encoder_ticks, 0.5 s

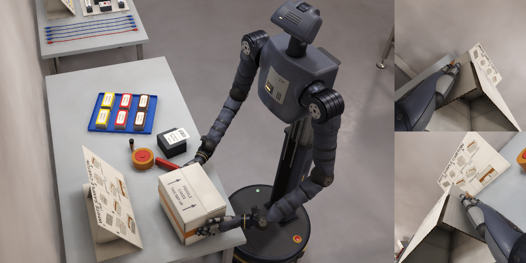R joints -1 14 -32 74 1 18 104, 492 -22 114, 36 93 -5, 92 -36 -12, 30, tips 56 104 74, 27 143 97, 4 154 100, -18 145 97, -40 122 86. L joints -4 15 -8 70 131 -38 -30, 498 149 113, 29 -96 -4, -95 -29 13, 32, tips 55 -104 74, 27 -145 95, 4 -156 99, -18 -146 96, -40 -122 85. Torso joints 869. Base. Camera 1086 1012 1648, -36 -60 -71, -87 49 2
2033,2202,1681,2889,2056,2255,3232,30,56,104,74,27,143,97,4,154,100,-18,145,97,-40,122,86,2004,2224,1955,2845,3536,1621,1711,32,55,-104,74,27,-145,95,4,-156,99,-18,-146,96,-40,-122,85,869,0,0,2048

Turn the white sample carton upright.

2061,2294,1619,3089,2138,1964,3339,27,56,104,74,27,144,95,4,150,106,-18,143,99,-40,122,86,2062,2469,1686,3045,3494,1888,2107,27,56,-105,75,27,-141,100,5,-150,106,-18,-144,99,-40,-123,85,869,0,0,2048
